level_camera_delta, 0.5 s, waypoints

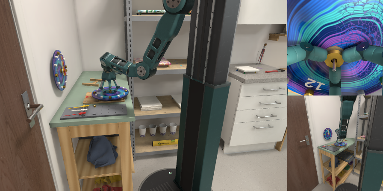R -223 434 1127, 0 100 0, 14 0 -99, 22, tips 0 -21 137, 17 10 136, -14 8 136. Base. Camera 1330, 0 38 93, 100 0 0

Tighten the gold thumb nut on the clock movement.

R500500501500630499484t500504498i497498498m503498497 B500500500
